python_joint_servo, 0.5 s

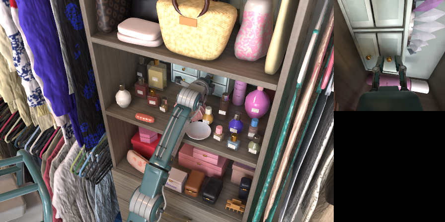R joints 3 37 21 3 44 88, 745 -27 1462, 98 -1 -20, 20 -1 98, 24. Base. Camera -197 -336 2154, 67 35 -66, 45 -89 -2
arm.servo_j([0.049, 0.638, 0.362, 0.054, 0.768, 1.532])
arm.gripper.move(0.024)
base.move(0.000, 0.000, 0.000)

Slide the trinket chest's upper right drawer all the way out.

arm.servo_j([0.049, 0.643, 0.352, 0.053, 0.773, 1.531])
arm.gripper.move(0.000)
